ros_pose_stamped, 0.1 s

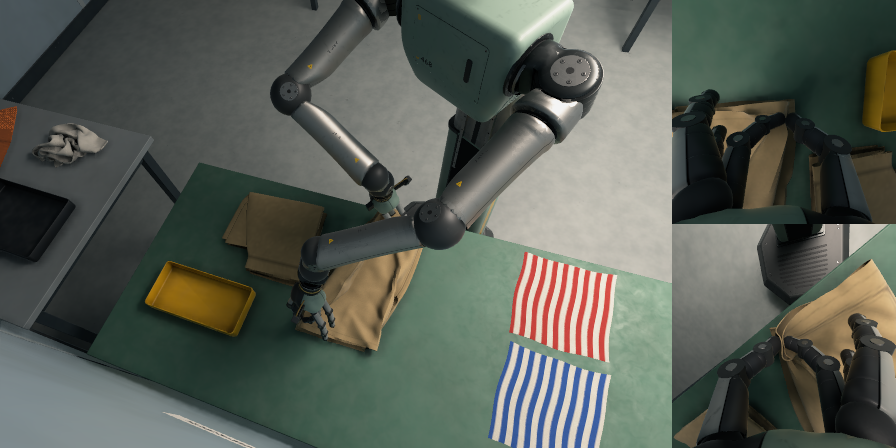R 282 -38 74, -21 -13 -97, 8 99 -15, 0, tips 0 -11 146, 23 78 145, 0 6 148, -23 77 145. L 696 77 103, 37 4 -93, 40 -91 12, 0, tips 0 10 145, 23 -78 145, 0 -6 146, -23 -78 145. Base. Camera 755 471 1280, -23 -42 -88, -76 64 -10
right_pose: {position: {x: 0.2816, y: -0.0383, z: 0.0742}, orientation: {x: -0.045, y: -0.991, z: 0.069, w: 0.101}}
right_gripper: {position: 0.0000}
right_thumb: {thumb_x: 0.0000, thumb_y: -0.0113, thumb_z: 0.1458}
right_index: {index_x: 0.0230, index_y: 0.0778, index_z: 0.1452}
right_middle: {middle_x: 0.0000, middle_y: 0.0060, middle_z: 0.1475}
right_ring: {ring_x: -0.0230, ring_y: 0.0774, ring_z: 0.1450}
left_pose: {position: {x: 0.6960, y: 0.0773, z: 0.1034}, orientation: {x: 0.958, y: 0.216, z: 0.189, w: 0.021}}
left_gripper: {position: 0.0000}
left_thumb: {thumb_x: 0.0000, thumb_y: 0.0104, thumb_z: 0.1445}
left_index: {index_x: 0.0230, index_y: -0.0781, index_z: 0.1447}
left_middle: {middle_x: 0.0000, middle_y: -0.0055, middle_z: 0.1462}
left_ring: {ring_x: -0.0230, ring_y: -0.0783, ring_z: 0.1446}
base: {forward: 0.0000, left: 0.0000, turn_left: 0.000}

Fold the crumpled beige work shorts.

right_pose: {position: {x: 0.2817, y: -0.0385, z: 0.0705}, orientation: {x: -0.054, y: -0.991, z: 0.067, w: 0.100}}
right_thumb: {thumb_x: 0.0000, thumb_y: 0.0183, thumb_z: 0.1280}
right_index: {index_x: 0.0230, index_y: 0.0783, index_z: 0.1448}
right_middle: {middle_x: 0.0000, middle_y: -0.0364, middle_z: 0.1159}
right_ring: {ring_x: -0.0230, ring_y: 0.0773, ring_z: 0.1451}
left_pose: {position: {x: 0.6971, y: 0.0749, z: 0.0982}, orientation: {x: 0.959, y: 0.209, z: 0.189, w: 0.021}}
left_thumb: {thumb_x: 0.0000, thumb_y: -0.0170, thumb_z: 0.1282}
left_index: {index_x: 0.0230, index_y: -0.0785, index_z: 0.1447}
left_middle: {middle_x: 0.0000, middle_y: 0.0333, middle_z: 0.1172}
left_ring: {ring_x: -0.0230, ring_y: -0.0780, ring_z: 0.1448}
base: {forward: 0.0000, left: -0.0001, turn_left: 0.000}
